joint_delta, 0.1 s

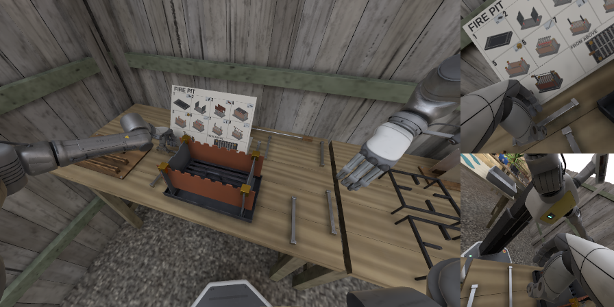R joints 60 106 -56 127 153 -77 -100, 363 -345 247, 3 22 -98, -59 79 16, 42, tips 14 22 134, 25 80 135, 7 79 135, -11 81 132. L joints 63 57 -80 90 57 -36 43, 748 252 30, -2 -5 -100, -94 35 0, 29, tips 15 -28 134, 25 -73 136, 6 -73 135, -11 -74 131. Torso joints 764. Base. Camera 135 -7 603, 69 -5 -72, -7 -100 0

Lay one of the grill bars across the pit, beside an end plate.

R500500500500500500500501t500500500i499500500m500500500r500499500 L484487499482488516494492t501497500i500505500m500505500r500505500
